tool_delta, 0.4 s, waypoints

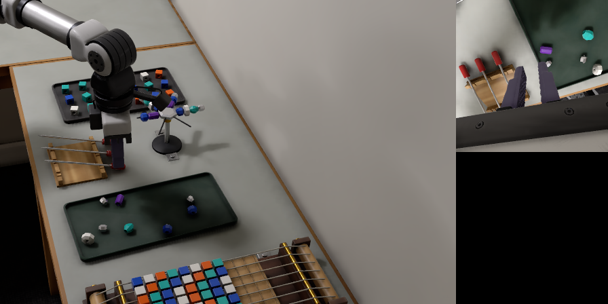R -145 833 980, 2 100 0, 20 0 -98, 19. Base. Camera 930, 5 64 77, 100 -7 0

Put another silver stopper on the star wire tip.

R462590544499499513500 B500500500
